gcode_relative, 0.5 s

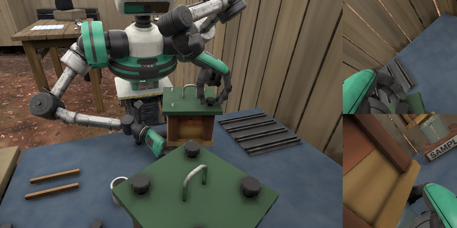R 476 45 58, 17 96 -21, 99 -17 1, 79, tips 15 -2 125, 24 92 126, 6 91 125, -10 43 56, -22 42 51. L 541 91 256, 1 -1 -100, -9 -100 1, 31, tips 15 -23 125, 23 -69 125, 6 -69 125, -10 -40 66, -22 -39 59. Base. Camera 994 -168 513, -82 26 -51, 30 95 0

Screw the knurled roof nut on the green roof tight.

T1 G91 G1 X0.0 Y0.0 Z0.0 A0.0 B0.0 C0.0 S63.9
T2 G91 G1 X0.3 Y-0.6 Z0.2 A-0.3 B0.3 C0.3 S20.6
T2 M100 (thumb) -0.2 -6.0 0.1
T2 M100 (index) 0.0 3.9 0.0
T2 M100 (middle) 0.0 4.7 -0.1
